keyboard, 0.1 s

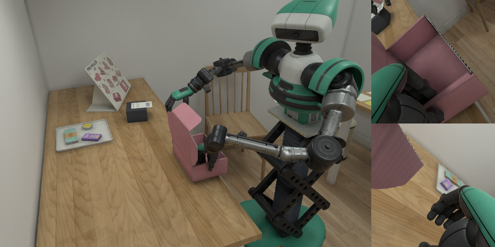R -60 618 1256, -23 97 -3, -94 -23 -27, 34, tips 15 22 124, 21 71 125, 4 71 125, -12 72 122, -27 74 109. L 76 694 939, -1 100 0, 31 0 -95, 3, tips 14 -35 124, 20 -53 126, 3 -54 125, -12 -54 120, -28 -52 109. Base. Camera 1605, -1 47 88, 100 2 0

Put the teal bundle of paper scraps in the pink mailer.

R> a14 r7 s1 i1 z6 little 0 -1 0 L> r1 s1 x3
